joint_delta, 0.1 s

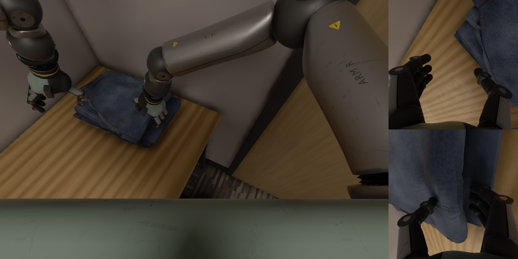R joints 100 -5 -118 88 -41 -2 -57, 509 183 867, 18 35 -92, -42 -82 -39, 65, tips 0 -42 145, 23 40 146, 0 40 146, -23 40 146. L joints 131 51 -139 114 -83 2 -112, 475 435 982, 3 36 -93, 27 -90 -34, 86, tips 0 52 145, 23 -51 147, 0 -51 147, -23 -51 147. Torso joints 720. Base. Head 0 60. Camera 121 2 1429, 49 0 -87, 0 -100 0

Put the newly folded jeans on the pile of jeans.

R497497499495502500498490t500505500i500495500m500495500r500495500 L500500500500500500500501i500500500m500499500r500500500 B500500500
